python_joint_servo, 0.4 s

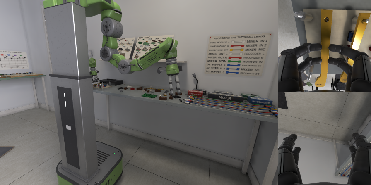R joints 92 -10 59 72 126 140 21, 64 -649 942, -1 -20 -98, 98 21 -5, 126, tips 18 -74 147, 18 74 147, -18 74 147, -18 -74 147. L joints 28 -3 61 38 140 119 -158, 488 409 829, 0 0 -100, -2 -100 0, 13, tips 18 15 130, 18 -13 130, -18 -14 130, -18 15 130. Torso joints 725. Base. Camera -691 -776 1107, 88 42 -24, 43 -90 2
right.servo_j([1.611, -0.183, 1.035, 1.260, 2.196, 2.452, 0.368])
right.gripper.move(0.126)
right.move_thumb(0.018, -0.074, 0.147)
right.move_index(0.018, 0.074, 0.147)
right.move_middle(-0.018, 0.074, 0.147)
right.move_ring(-0.018, -0.074, 0.147)
left.servo_j([0.481, -0.059, 1.066, 0.672, 2.443, 2.069, -2.766])
left.gripper.move(0.013)
left.move_thumb(0.018, 0.015, 0.130)
left.move_index(0.018, -0.013, 0.130)
left.move_middle(-0.018, -0.014, 0.130)
left.move_ring(-0.018, 0.015, 0.130)
torso.move(0.725)
base.move(0.000, 0.000, 0.000)

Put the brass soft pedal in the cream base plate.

right.servo_j([1.611, -0.182, 1.034, 1.259, 2.197, 2.451, 0.368])
left.servo_j([0.479, -0.054, 1.060, 0.669, 2.443, 2.066, -2.763])
left.gripper.move(0.000)
left.move_thumb(0.019, 0.000, 0.120)
left.move_index(0.019, 0.011, 0.113)
left.move_middle(-0.017, 0.010, 0.112)
left.move_ring(-0.017, -0.011, 0.111)
